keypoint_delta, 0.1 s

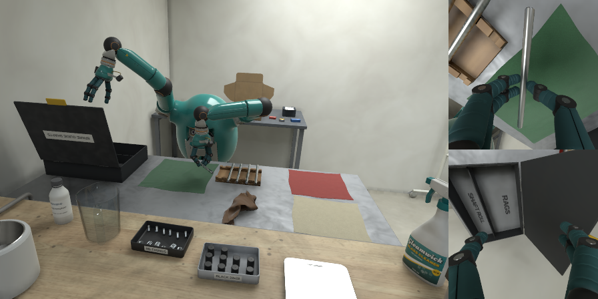R -537 261 1242, -29 93 -20, -16 -26 -95, 120, tips 0 -69 145, 12 68 147, -12 68 146. L -88 544 1237, 0 100 0, -83 0 -55, 9, tips 0 13 145, 12 -12 146, -12 -12 146. Base. Camera 621, 1 36 93, 100 -3 0

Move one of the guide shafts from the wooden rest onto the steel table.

R500500500t500500500i500500500m500500500 L483503494508500503491500498t500495498i500504499m500503499 B500500500
